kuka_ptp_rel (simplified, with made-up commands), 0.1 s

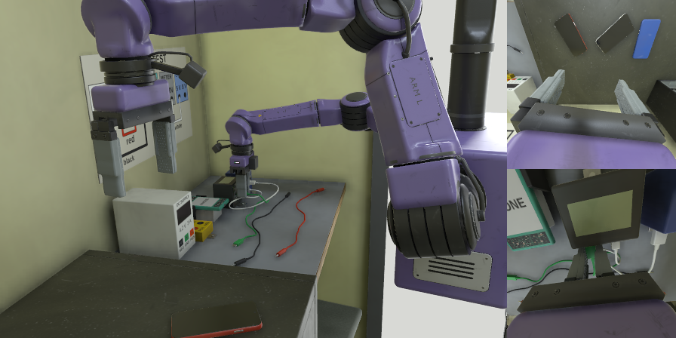R joints 100 30 69 53 77 97 -19, 656 -279 53, 2 1 -100, 18 -98 0, 18. L joints 165 -15 -42 91 54 -106 -8, 422 406 340, 0 0 -100, 0 100 0, 94. Torso joints 735. Base. Camera 22 838 512, 45 -85 -29, -89 -46 -5

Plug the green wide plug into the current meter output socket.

R: PTP_REL {A1 -0.42, A2 -1.17, A3 0.00, A4 -2.17, A5 0.22, A6 0.28, A7 -1.08}
R: GRIP(0.4)
L: PTP_REL {A1 -0.15, A2 0.10, A3 0.01, A4 -0.15, A5 0.01, A6 0.00, A7 0.04}
